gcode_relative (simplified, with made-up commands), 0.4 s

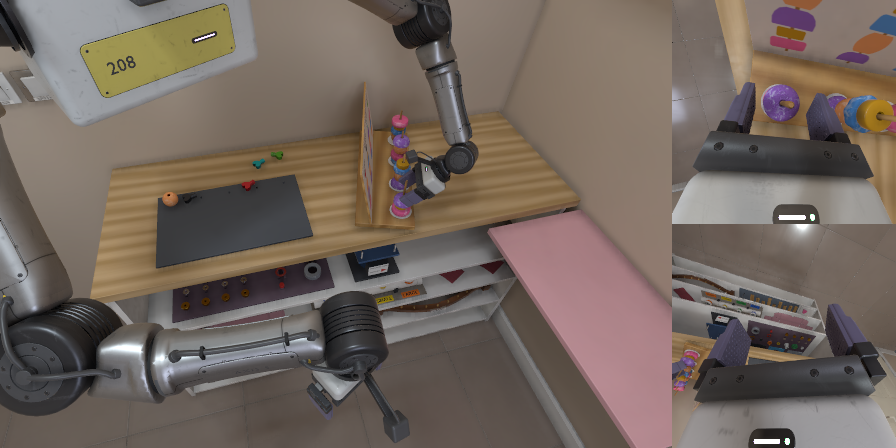R 506 -43 1082, 0 0 -100, 0 -100 0, 94. L 227 465 944, -49 -45 -74, -68 74 0, 64. Base. Camera 631 -195 1679, -46 45 -76, 69 73 1

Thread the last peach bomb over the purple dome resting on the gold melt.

T2 G91 G1 X-41.9 Y-39.1 Z77.3 A0.3 B-0.2 C0.0 S56.2
